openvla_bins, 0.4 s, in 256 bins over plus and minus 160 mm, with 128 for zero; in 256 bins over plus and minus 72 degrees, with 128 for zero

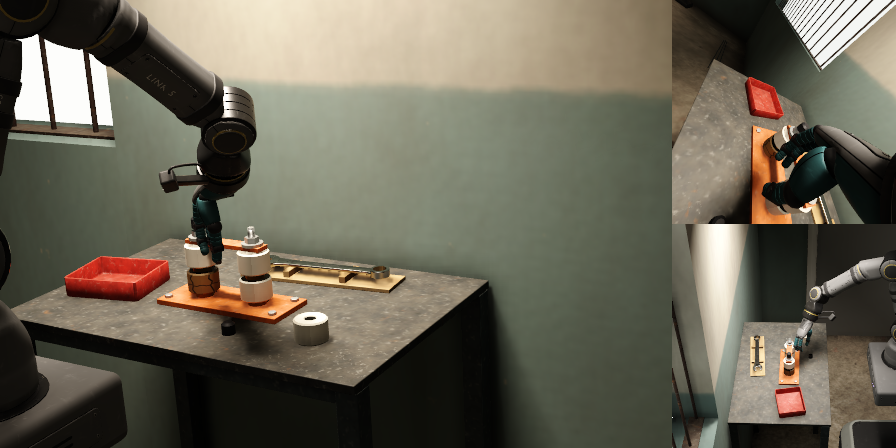R -160 35 1405, 7 96 28, -33 -25 91, 29, tips 13 19 104, 20 60 105, 5 61 106. Base. Camera 1319, -6 -96 -28

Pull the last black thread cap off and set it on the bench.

112 92 161 129 149 134 93 128 128 128 128 128 128 128 128 128 128 128 128
